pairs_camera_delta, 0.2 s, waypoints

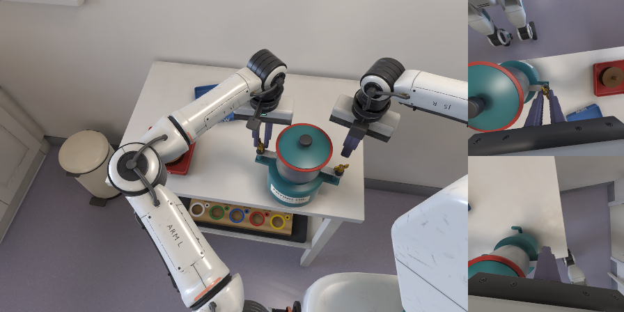R 284 -13 820, 5 49 87, 88 40 -27, 0. L 71 -37 846, 4 49 87, -99 -12 11, 14. Base. Camera 890, -5 -49 -87

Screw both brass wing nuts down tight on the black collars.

R: position x=+0 y=+0 z=+0 | L: position x=+0 y=+1 z=+0 rotation rx=+0.0 ry=+0.0 rz=+0.0 grip=+15
